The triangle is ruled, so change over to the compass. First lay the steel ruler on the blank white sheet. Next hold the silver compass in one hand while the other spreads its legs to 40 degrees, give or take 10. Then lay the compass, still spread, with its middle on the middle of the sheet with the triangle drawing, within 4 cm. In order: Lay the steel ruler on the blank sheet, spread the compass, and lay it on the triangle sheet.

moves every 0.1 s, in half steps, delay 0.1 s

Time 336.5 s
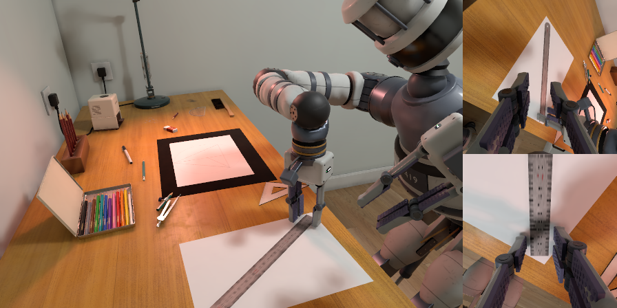C526 R533608396501600502424500565032e522556462 L546570346433573516439434545027e627562296

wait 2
R486482501498496502500
R466466505496492504497
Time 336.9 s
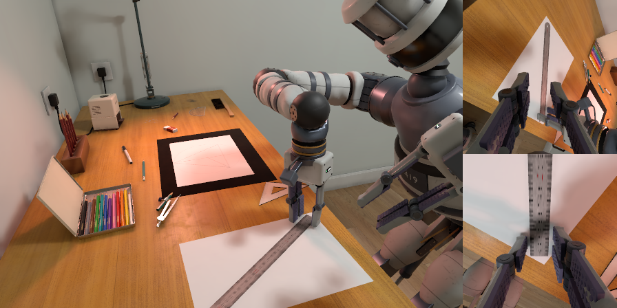C526 R533608396501600502424500565032e522555462 L546570346433573516439434545027e627562296

R440452507493486507500
R421452511489482509500
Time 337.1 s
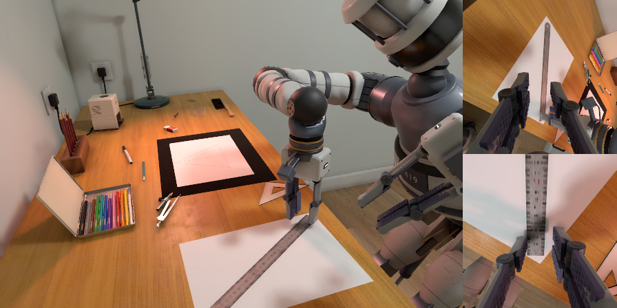C526 R529604397500600500422499563032e522553464 L546570346433573516440434545027e627562296

R401466514487478511500
R389486515485474513500
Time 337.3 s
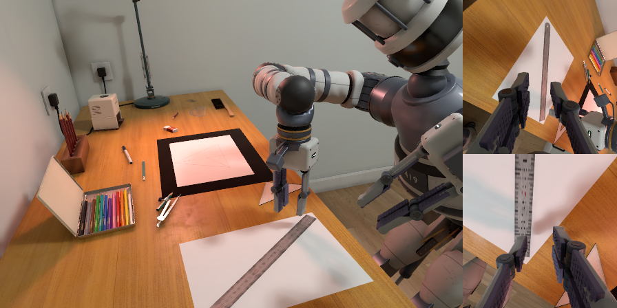C526 R521599398497600496418500557032e522552468 L546570346433573516440434545027e627562296

R381498516483472515500
R379502516483472517500
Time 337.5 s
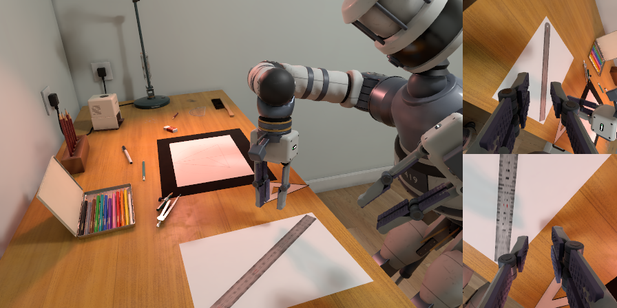C526 R510599399494599491413499550029e521554472 L546570346433573516440434545027e627562296

R379502518483472517500
R381502518483472517500
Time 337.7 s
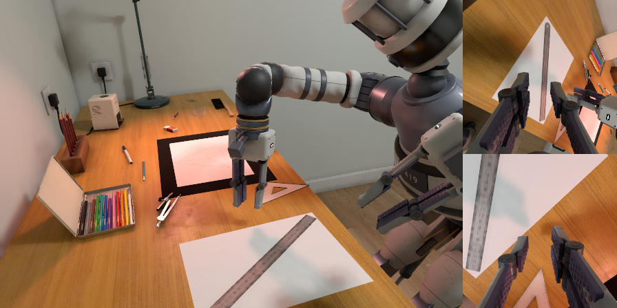C526 R498599401490598485409497541029e521555474 L546570346433573516440434545027e627562296

R379502518481472518500
R381502516483472515500
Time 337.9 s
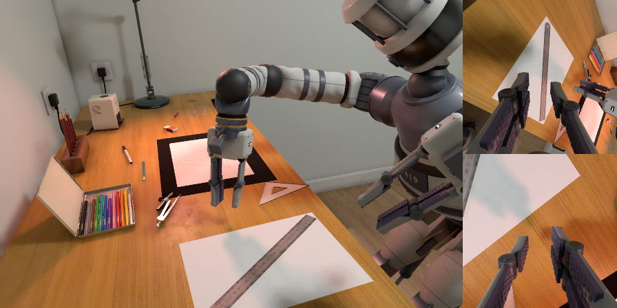C526 R486599403487597478405495532029e520557476 L546570346433573516440434545027e627562296

R383502516483474515500
R391502513483476515500
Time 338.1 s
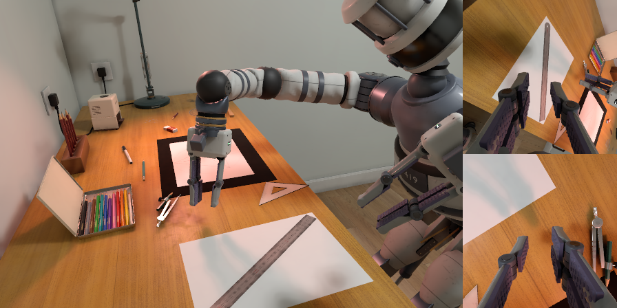C526 R474599404486595471403493523029e520559475 L546570346433573516439434545027e627562296

R417502511487482515500
R442502507491486511500
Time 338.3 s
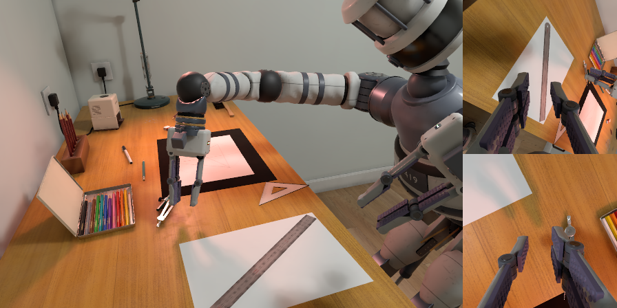C526 R464599406484592465402490516029e520560472 L546570346433573516439434545027e627562296

R470500501
R488500499498498504500
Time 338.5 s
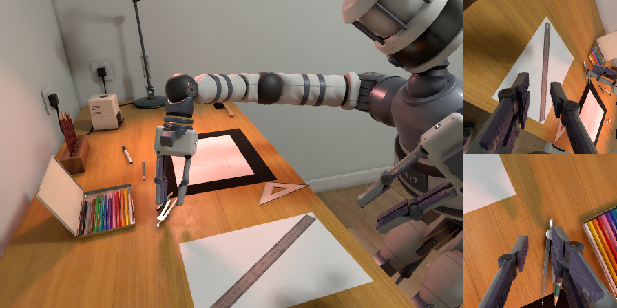C526 R460599407484591461402487512029e520560470 L546570346433573516439434545027e627562296

R498500498
hold
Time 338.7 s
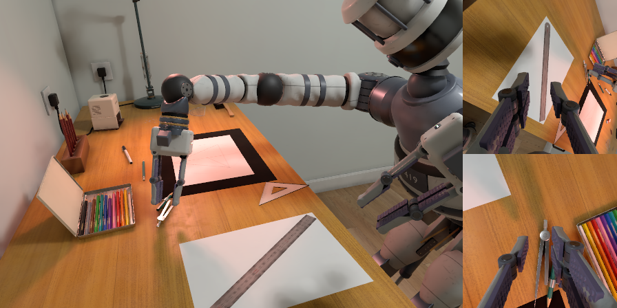C526 R459599407483591461402486512029e520560471 L546570346433573516439434545027e627562296

hold
R491512493500506500500
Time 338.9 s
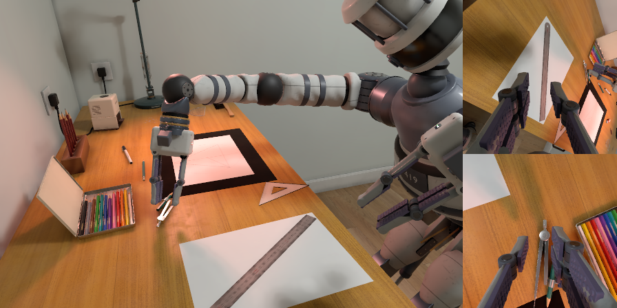C526 R459599407483591461402486512029e520560471 L546570346433573516439434545027e627562296

R485524485500512500500
R484534479500512500500
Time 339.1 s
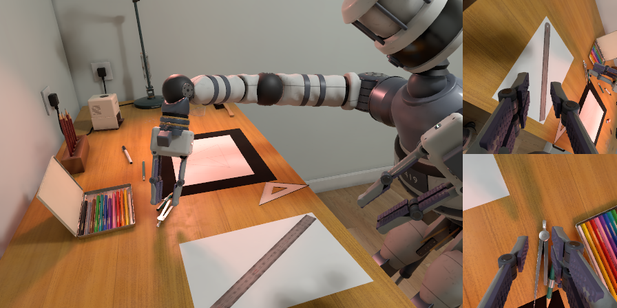C526 R458600406482591462402486514029e520561468 L546570346433573516439434545027e627562296

R486534481500510500500
R489530485
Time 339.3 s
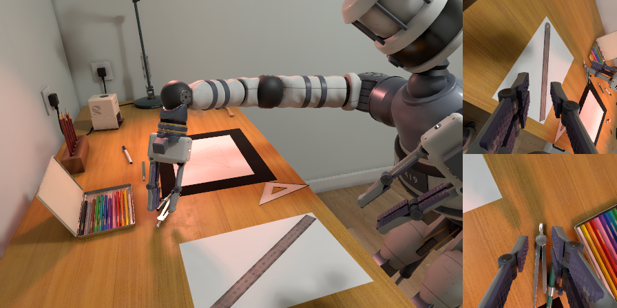C526 R456604404480591462403486518029e521562466 L546570346433573516439434545027e627562296

R493524491
R496512496
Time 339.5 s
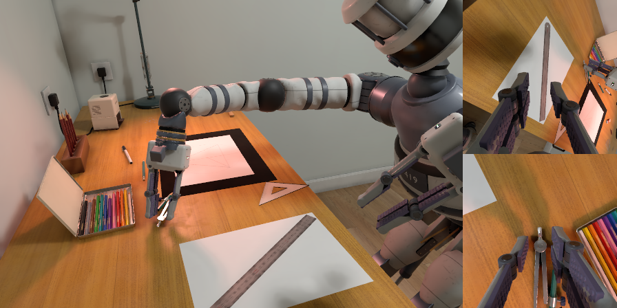C526 R455607402480591463403487519029e521564463 L546570346433573516439434545027e627562296

R500504498500500502500
hold
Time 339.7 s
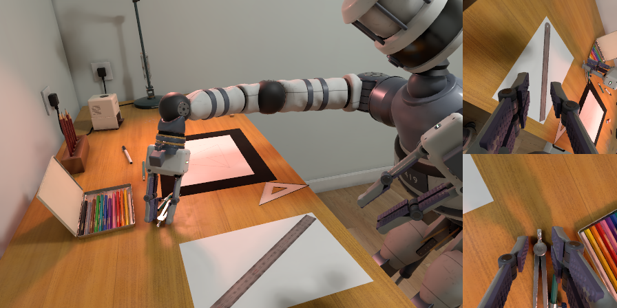C526 R455608402480591463403486520029e521564463 L546570346433573516439434545027e627562296

R500500500500500500478
hold
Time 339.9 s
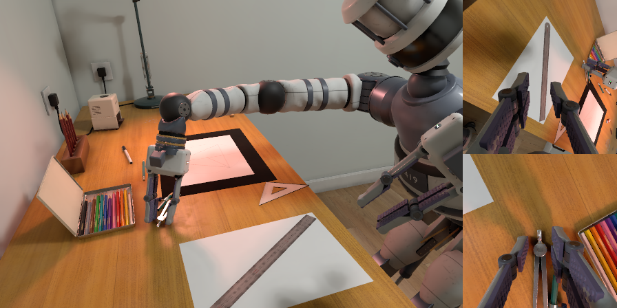C526 R455608402479590463403486519029e521564464 L546570346433573516440434545027e627562296

R500500500500500500500
hold
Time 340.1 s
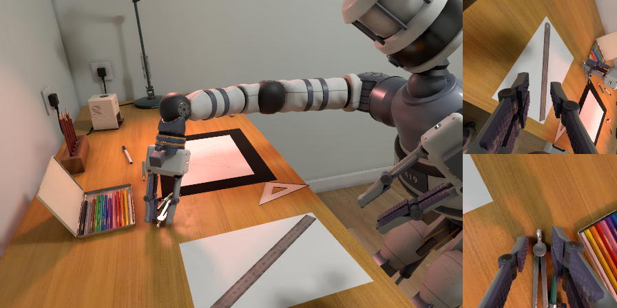C526 R455608402480591463403486519026e521564464 L546570346433573516439434545027e627562296

hold
hold
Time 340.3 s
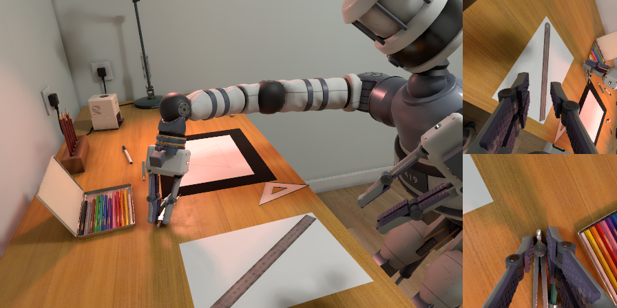C526 R455608402479591463403486519016e521564464 L546570346433573516439434545027e627562296

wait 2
R505480508 L490502521
R513460515498500496500 L478502544
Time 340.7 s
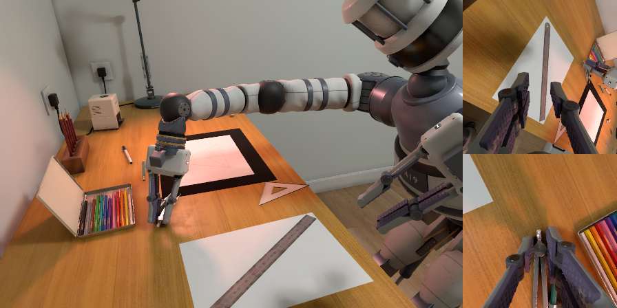C526 R455608402479591463403486519016e521564464 L546570346433573516439434545027e626561296

R528446520491502487500 L462504575
R540450517484502473500 L454504594
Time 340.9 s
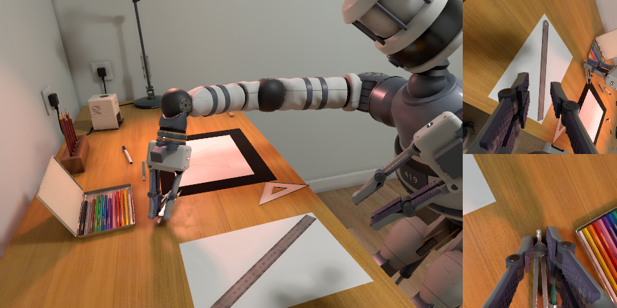C526 R457603404480590462403487520016e520561468 L543571351433573516439435545027e619557296

R547456512481502465500 L447506607
R549462508479500462500 L445506609
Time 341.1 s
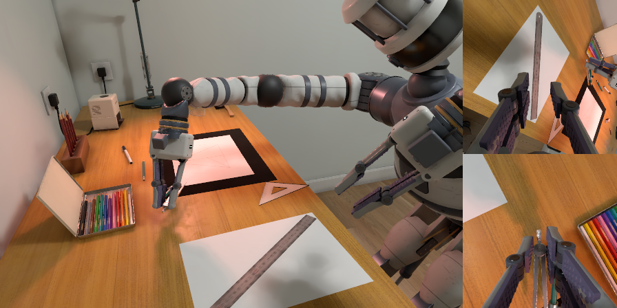C526 R461598405488589457402497522016e520560471 L539571361433573515439435545027e606550298

R549466506479500462500 L447506609
R547468506479502462500 L447506609
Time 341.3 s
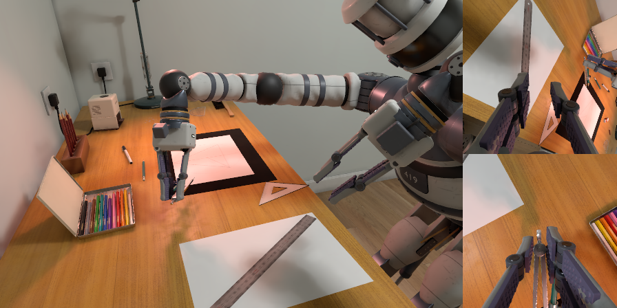C526 R466594406499587451403511522016e520560472 L533572372434573515439435545027e594544304

R547468506479502462500 L447504609
R549466506477502462500 L447504609e395464587
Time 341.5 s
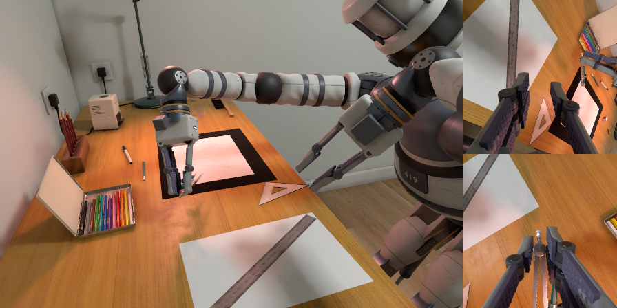C526 R470591407509583445405524522016e520561474 L528573382434573515439435545027e582539311

R549466508477500462500 L447504609e405474590
R549466506477500462500 L447506609
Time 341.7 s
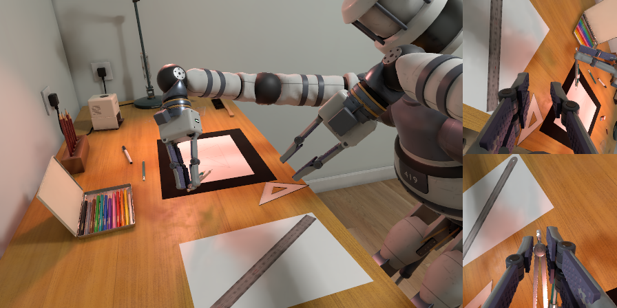C526 R474588407518577438409537520016e520562477 L523573393434573515439435545027e573536321

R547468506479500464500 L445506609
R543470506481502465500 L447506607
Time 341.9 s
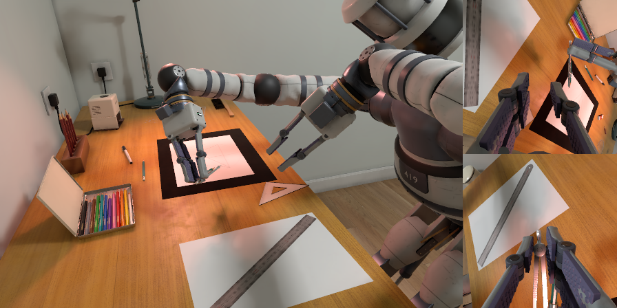C526 R479585408527569433415549517016e520564480 L518574403434573515439435545027e565534331

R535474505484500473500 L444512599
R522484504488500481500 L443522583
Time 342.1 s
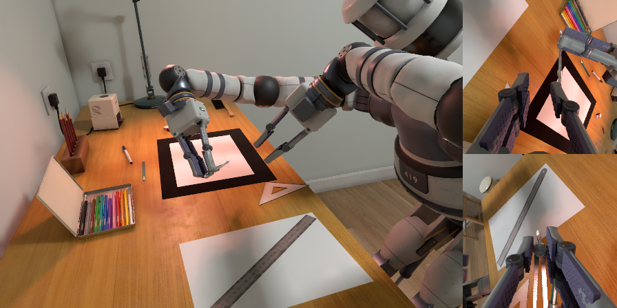C526 R483582409533562429421559515016e520566483 L512575414434573515439435545027e560533341

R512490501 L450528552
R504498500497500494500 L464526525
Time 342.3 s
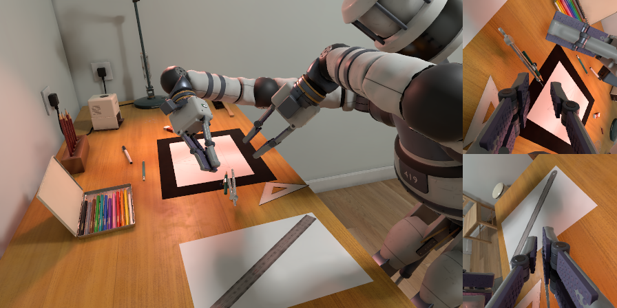C526 R485581409536558427424563513005e520567483 L507577422434573515439435545027e556534347

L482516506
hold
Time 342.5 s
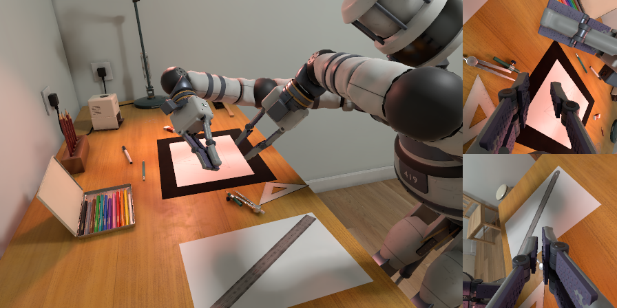C526 R485580409537557426424564512005e520567483 L504580424434573515439435545027e555536348

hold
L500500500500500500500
